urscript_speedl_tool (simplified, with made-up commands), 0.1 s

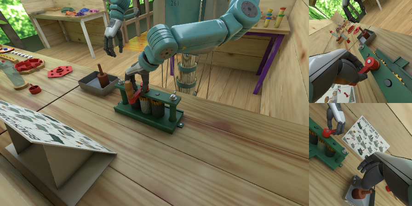R -196 266 706, 0 100 0, -50 0 -87, 36, tips 15 21 125, 21 72 126, 4 72 125. L -81 330 465, -4 100 -3, 87 2 -50, 12, tips 15 -33 124, 20 -60 125, 4 -61 125. Base. Camera 484, -4 64 76, 100 7 0

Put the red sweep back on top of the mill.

right: speedl(in_tool([0.000, 0.000, 0.000, 0.00, 0.00, 0.00]), a=5)
right: rq_move(160)
right: set_thumb([0.000, 0.000, 0.000])
right: set_index([0.000, 0.000, 0.000])
right: set_middle([0.000, 0.000, 0.000])
left: speedl(in_tool([0.004, -0.009, -0.017, 0.00, 0.00, 0.00]), a=5)
left: rq_move(217)
left: set_thumb([0.000, 0.000, 0.000])
left: set_index([0.001, -0.012, 0.000])
left: set_middle([-0.001, -0.011, 0.001])
set_base([0.000, 0.000, 0.00])
